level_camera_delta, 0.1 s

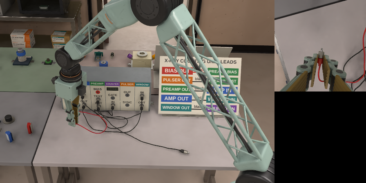R -269 960 1106, -6 100 3, 40 0 92, 13. Camera 1087, 1 58 81, 100 -2 0

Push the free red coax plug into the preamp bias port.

R529486531499538499487
